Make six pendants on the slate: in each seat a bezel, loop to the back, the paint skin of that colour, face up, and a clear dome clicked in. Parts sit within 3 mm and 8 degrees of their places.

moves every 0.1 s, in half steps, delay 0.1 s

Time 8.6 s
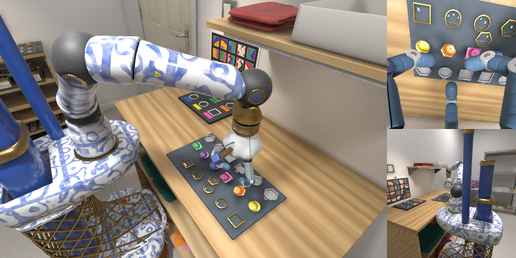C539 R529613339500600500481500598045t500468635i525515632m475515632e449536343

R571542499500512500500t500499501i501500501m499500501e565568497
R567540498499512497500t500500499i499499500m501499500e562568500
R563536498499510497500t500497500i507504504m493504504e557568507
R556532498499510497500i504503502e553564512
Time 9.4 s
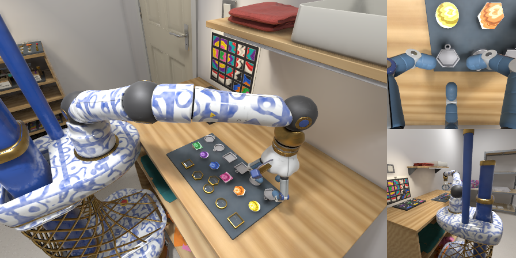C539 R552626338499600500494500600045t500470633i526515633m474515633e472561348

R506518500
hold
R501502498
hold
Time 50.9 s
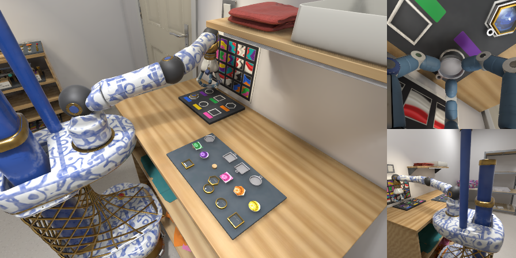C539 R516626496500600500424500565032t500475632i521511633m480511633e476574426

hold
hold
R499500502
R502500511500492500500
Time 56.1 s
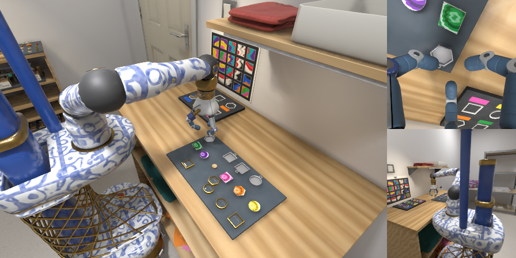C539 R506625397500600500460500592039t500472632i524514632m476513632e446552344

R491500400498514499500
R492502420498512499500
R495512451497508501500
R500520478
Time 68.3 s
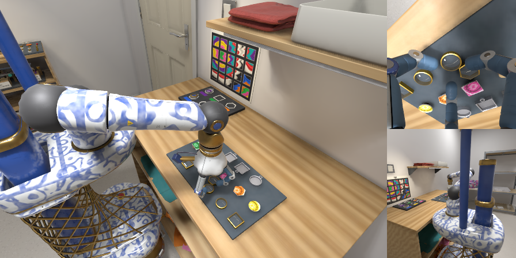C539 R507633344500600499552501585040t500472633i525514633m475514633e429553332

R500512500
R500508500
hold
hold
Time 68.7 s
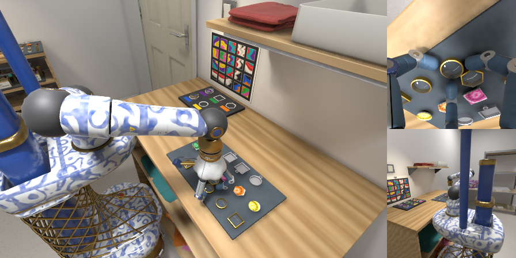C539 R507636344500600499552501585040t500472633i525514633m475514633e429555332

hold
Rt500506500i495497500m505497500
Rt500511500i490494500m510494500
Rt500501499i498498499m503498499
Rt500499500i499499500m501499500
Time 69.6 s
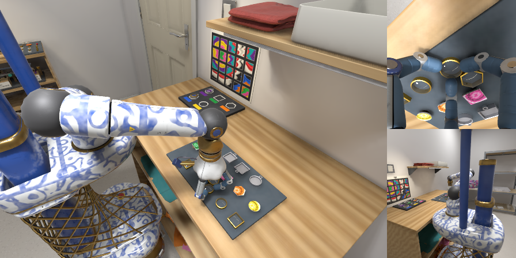C539 R507636344500600499552501585027t500477632i519510632m482510632e429554332

Rt500503499i494497497m506497497
Rt500504498
Ri493497496m507497496
Rt500505497i492496495m508496495
Ri491496495m509496495
Rt500506497i490495494m509495494
hold
R500490500
R501474503
R502460518
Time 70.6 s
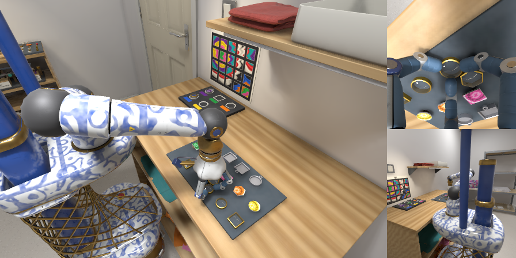C539 R507635344500600499552501585027t500477632i519510632m482510632e429553332

R502454546
R504462579e514478520
R506478607
R507490622
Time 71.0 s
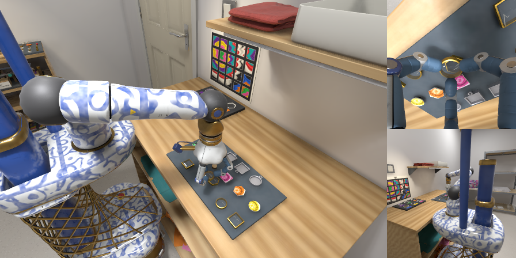C539 R507627353500600499552501585027t500477632i519510632m482510632e430549335

R505498628502498501500
R506500631
R506500631
R508498631
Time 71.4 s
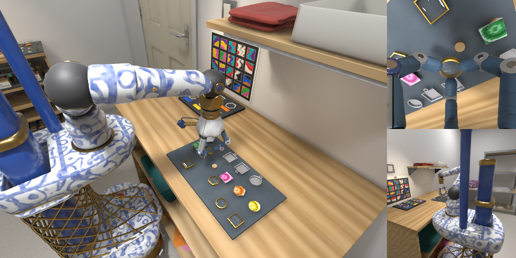C539 R509626383500600499552501586027t500477632i519510632m482510632e442545346

R506498629
R506500629
R505500628
R506498629
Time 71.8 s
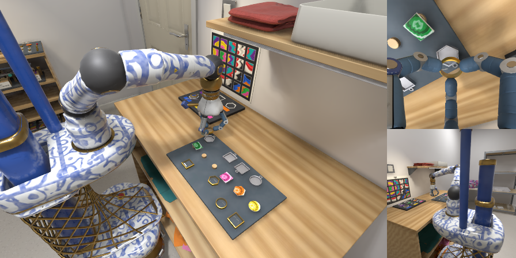C539 R511626410499600499552501586027t500477632i519510632m482510632e454544360

R506498629
R506500629503500499500
R506500631e549520585
R506500629
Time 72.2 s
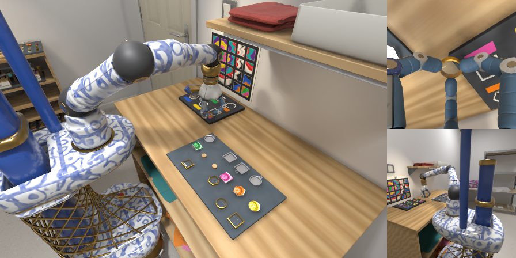C539 R513626437499600499552501586027t500477632i519510632m482510632e465547378

R506500629
R506498629
R506498629
R506498629
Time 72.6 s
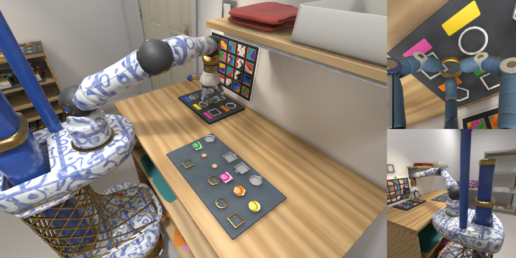C539 R514626464499600499552501586027t500477632i519510632m482510632e472552400

R505500626
R506500614
R506500596
R504502572
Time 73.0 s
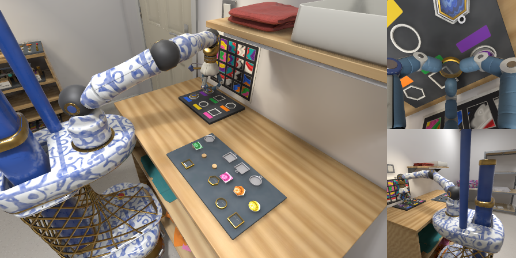C539 R516626490499600499552501586027t500477632i519510632m482510632e473560424

R504508546
R504510523
hold
hold
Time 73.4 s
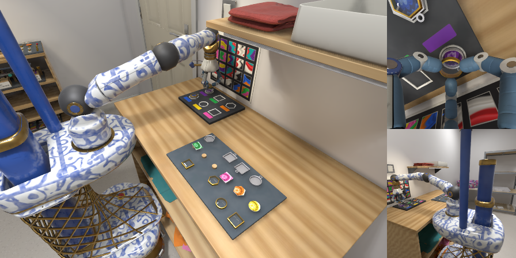C539 R516627499500600500551501586027t500477632i519510632m482510632e471564432

hold
hold
hold
R502512501
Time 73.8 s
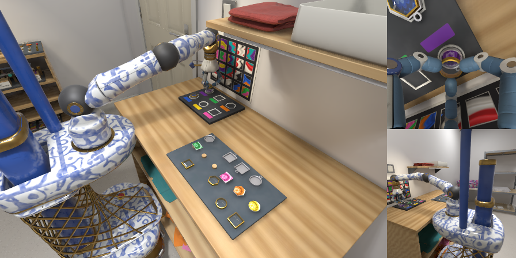C539 R517627499500600500551500586027t500477632i519510632m482510632e471563431

R502524501497500501500
R502524501
R500518500497500501500m510496495
R500510500
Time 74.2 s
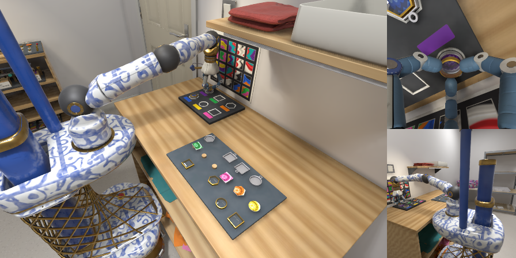C539 R517632499499600498551502586027t500477632i519510632m482510632e472566433

R500508500
hold
hold
hold
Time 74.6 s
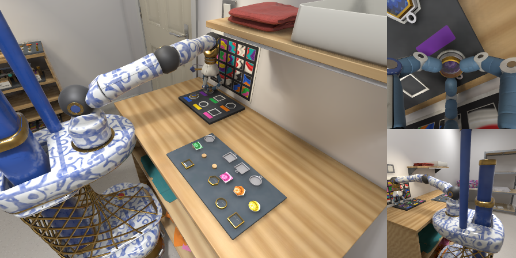C539 R517633499499600498551502586027t500477632i519510632m482510633e472567433

Rt500503498i495498497m505498497
Rt500500501i499500500m501500500
Rt500499500i501500500m499500500
Rt500498500i502501500m498501500
Rt500497500i503502500m497502500
Rt500497500i504503500m496503500
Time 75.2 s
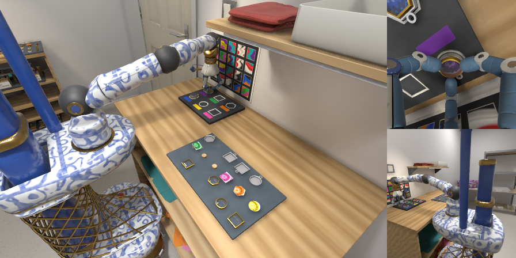C539 R517633499499600498551502586029t500476632i520510632m481510633e472567433

hold
hold
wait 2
R500498500
R500496500
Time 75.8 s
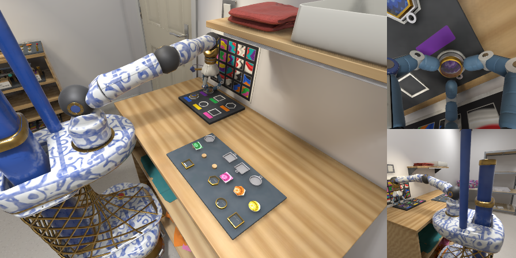C539 R517633499499600498551502586036t500474632i523513633m477513633e472567433

R498492499
R498488499
R498488499
hold
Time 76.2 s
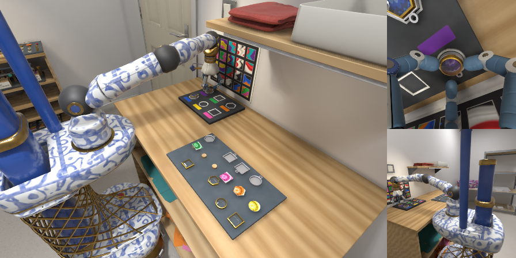C539 R517631499499600498551502586037t500474632i523513633m477513633e472566433

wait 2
Rt500507500i495498500m505497500
Rt500512500i490495500m510494500
Rt500504499i496498498m505497498
Rt500511493i484491489m516491488
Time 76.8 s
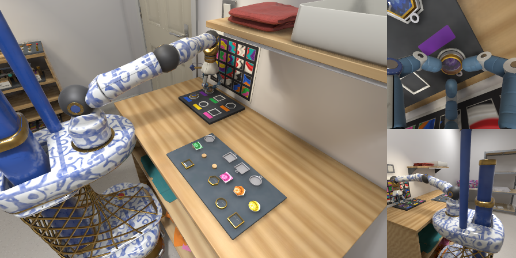C539 R517631499499600498551502586027t500480632i519511633m481511633e472565433

Rt500500501i497498500m503498500
Rt500500502
Rt500499504i503501506
Rt500509495i489494493m511494493
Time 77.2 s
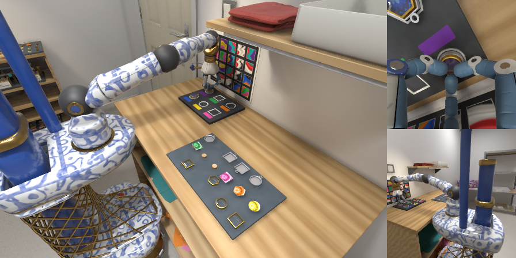C539 R517631499499600498551502586013t500484632i512507631m488506632e472565433

Rt500502500i500500501m500501500
hold
hold
hold
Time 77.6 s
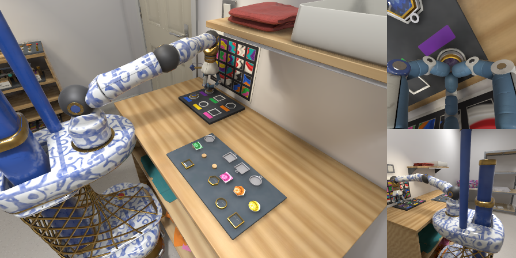C539 R517631499499600498551502586010t500487632i511506632m490506631e472565433

hold
R499498497503500499500m499500501
R499500497
R501502498503500499500
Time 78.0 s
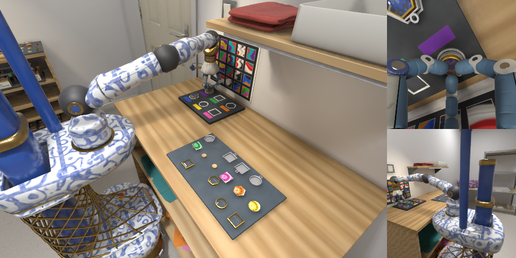C539 R517631499500600499551501586012t500486632i513507633m488507632e472565432

R500508500
R500512500
R500516500
R500522500
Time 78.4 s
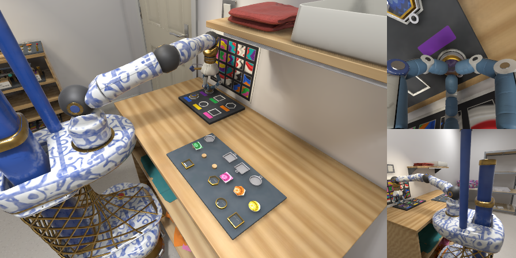C539 R517632498500600500551500586013t500486632i513507632m487507632e472565431

R500524500
Ri500500501m500500501
Rt500502499i496497498m504498498
R500520500
hold
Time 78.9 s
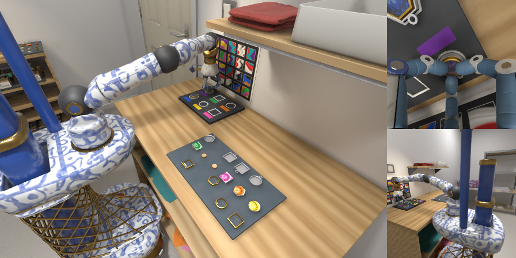C539 R517633498501600500551499586014t500486630i513508630m487508630e473565430

R500508500t500501500i498499500m502499500
R500490500t500500501i500500501m500500501
R498474484500502500500t500499500i501500500m499500500
R492460459500506500500t500496501i503502501m497502501
R491464424500510500500t500490501i509505501m491505501
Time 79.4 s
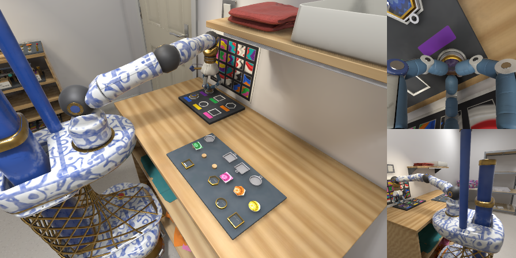C539 R516630498500600500552500586013t500486631i513507631m487508631e472564429

R488482397499512502500t500485503i512507502m488507502
R487494377499514502500t500488502i511506501
R488498369499514502500t500493501m493504501
R494500365499516502500t500498499
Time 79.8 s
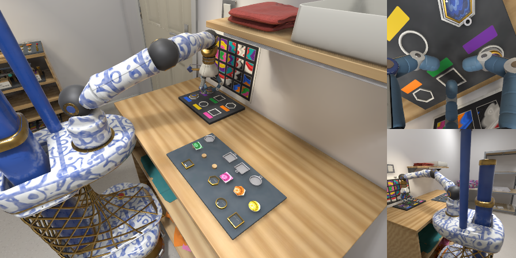C539 R513626474501600500560500580041t500471633i524514633m476514633e472551402

R499500367499516502500t500499499
R503500368499516502500
R508498368499516502500
R512500368499516502500
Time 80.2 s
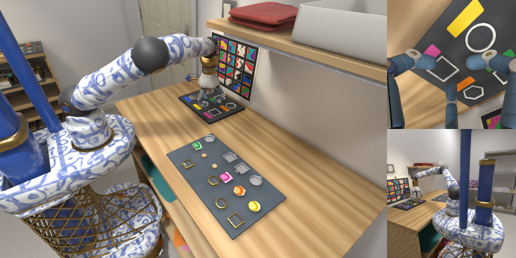C539 R513626447501600500569499573045t500469632i526515633m474515633e465545380

R517500367497514501500
R521500371497514501500
R525500373500516500500
R531500373500516500500
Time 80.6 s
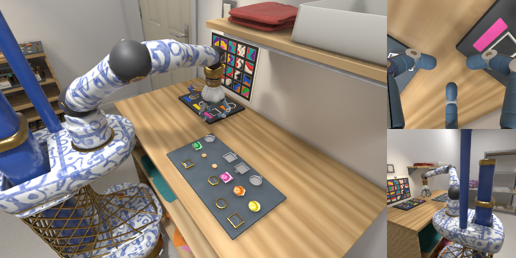C539 R516626423500600500575500566045t500469632i526515633m474515633e459544367

R535498374498514499500
R539500376497514501500
R543500377497516501500
R548500379500516500500
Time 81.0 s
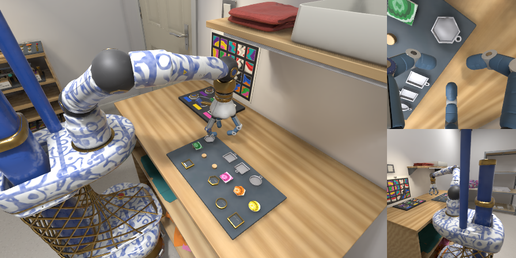C539 R522626396500600500582500557045t500469632i526515633m474515633e453546356

R552500381498516499500
R555500384498516499500
R560500388498514499500
R558500398499514497500
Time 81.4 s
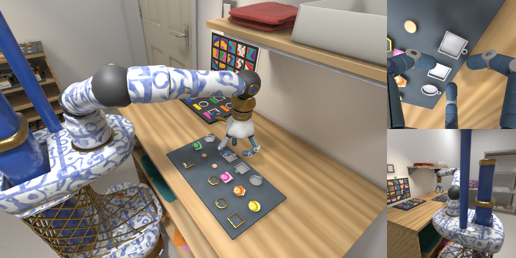C539 R534626367499600501589500546045t500469632i526515633m474515633e456555352

R552500415499512497500
R538506440498508499500
R523520468496504499500
R511522487496502499500
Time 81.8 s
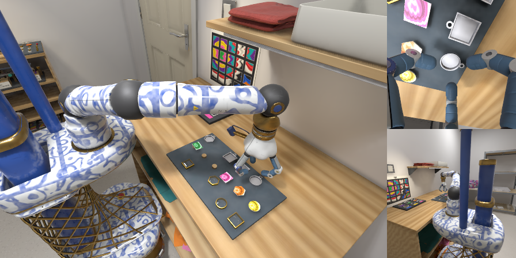C539 R543626352500600501592500540045t500469632i526515633m474515633e462562355

hold
hold
hold
hold
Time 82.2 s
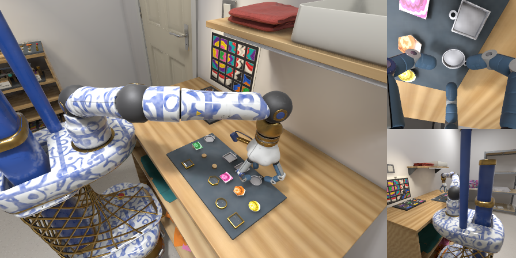C539 R544629350500600500592500539045t500469632i526515633m474515633e463564355

R503518503
R504536506
R502534505
R499520502
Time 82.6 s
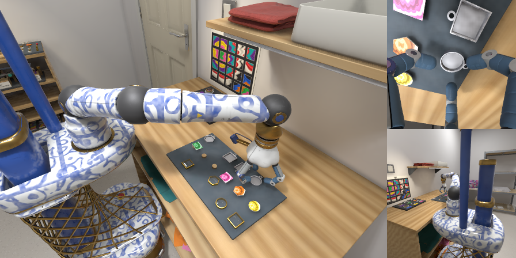C539 R544634351500600500592500539045t500469632i526515633m474515633e463567355

R500510500
R500508500
R500504500
R500502500
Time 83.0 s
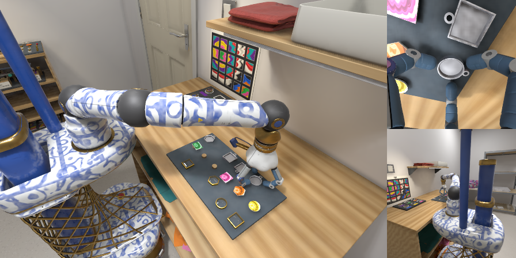C539 R544636351500600500592500539045t500469632i526515633m474515633e463567355

hold
hold
Rt500501500i498499500m503498500
Rt500507500i493496500m507496500
Rt500510500i491495500m509495500
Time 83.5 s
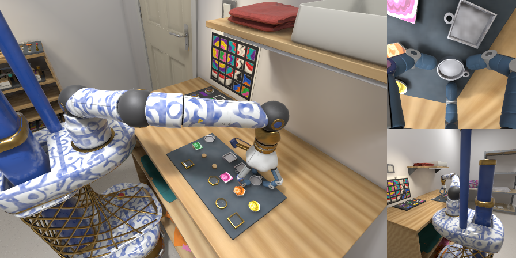C539 R544636351500600500592500539041t500471632i525514633m476514633e463567355

Rt500505500i496498500m505497500
Rt500498500i496498500m500500499
Rt500501498i497498498m504497497
Rt500502498i496498497m505497497
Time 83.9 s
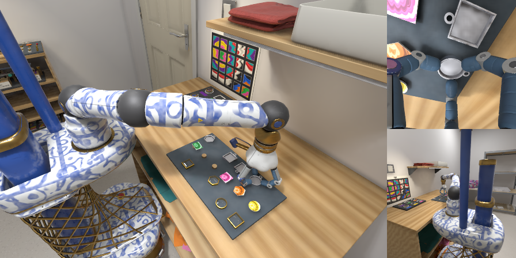C539 R545636351500600500592500539032t500474632i520511633m479512633e463567355

Ri496498497
Ri495498497m506497497
Rt500504498i494497497m507496497
Rm507496496
R500498500
R500482500m508496496
R498466506t500505498i493497496
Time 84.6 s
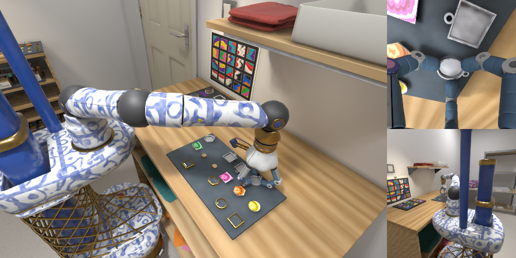C539 R544636351500600499592500539032t500475632i520511632m479512632e463567355

R488456525m508495496
R476456551i493496496
R464468578502500501500m509495495
R456482599t500506497i492496495
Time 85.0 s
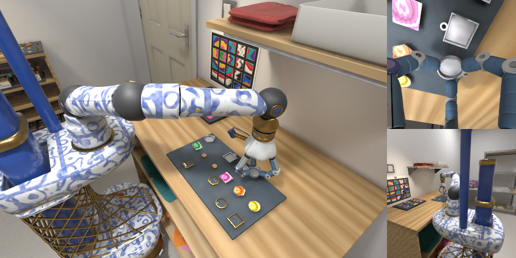C539 R541627358500600499592500539032t500475632i520511632m479512633e459558354

R453492611m510494494
R451496616
R453500617
R455500618
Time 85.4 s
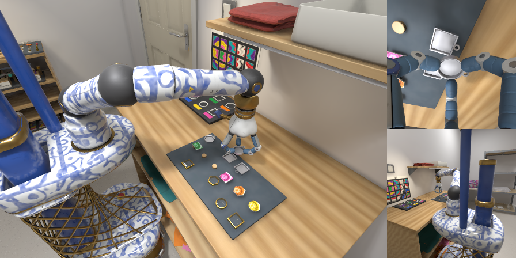C539 R533626378500600500592500539032t500475632i520511632m479512633e456552355

R456498620
R459498619
R461498620
R463498619
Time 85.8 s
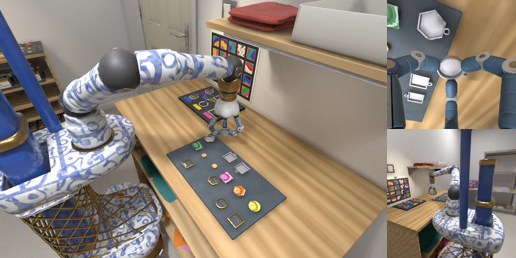C539 R523625406500600500592500539032t500475632i520511632m479512633e458545364

R463500619
R462500621
R467498620
R468498618
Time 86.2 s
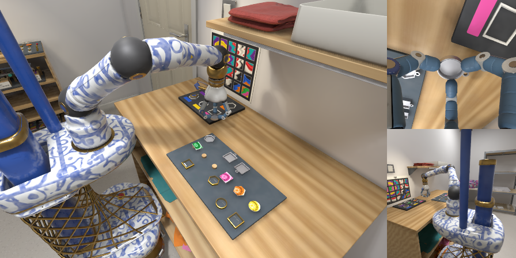C539 R517625428500600500592500539032t500475632i520511632m479512633e461543373

R470498617
R472500611
R477500598502500501500
R482500581
